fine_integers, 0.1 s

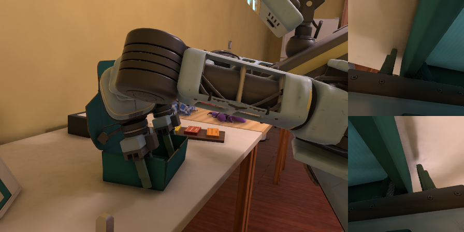R 481 -105 807, -35 -1 -94, 6 -100 -1, 46. L 467 139 805, -33 -2 -94, 6 -100 0, 39. Base. Camera 198 850 1135, 28 -94 -21, -95 -30 6
48070,-10462,80657,30868,903,-5547,4574,46691,13931,80490,30885,898,-5252,3864,0,0,0

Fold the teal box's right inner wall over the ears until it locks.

48106,-10456,81381,30851,933,-5681,4574,46585,13956,81312,30800,918,-5811,4568,4,11,6
